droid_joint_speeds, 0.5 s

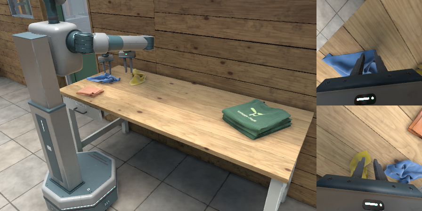R joints 80 20 -93 92 80 -84 46, 610 -45 927, 0 0 -100, -45 89 0, 33. L joints 82 37 -111 85 85 -64 -71, 650 264 832, 0 0 -100, 86 -52 1, 36. Torso joints 786. Base. Camera -823 -1429 1648, 70 53 -47, 59 -81 -3

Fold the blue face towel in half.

[0.00, 0.00, 0.00, 0.00, 0.00, 0.00, 0.00, 0.74, -0.02, 0.00, 0.00, -0.02, -0.01, 0.01, -0.01, 0.72, 0.000, 0.000, 0.000, 0.000]
